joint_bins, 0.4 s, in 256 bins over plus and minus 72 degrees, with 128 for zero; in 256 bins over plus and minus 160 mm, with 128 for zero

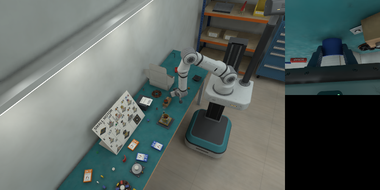R joints 57 49 134 -109 48 3, 147 -416 26, -47 -56 -68, 77 -64 0, 46. Torso joints 545. Base. Camera 1222 -24 1273, -55 -39 -74, -47 88 -11

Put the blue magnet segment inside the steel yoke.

112 125 135 141 128 133 81 128 128 128 128
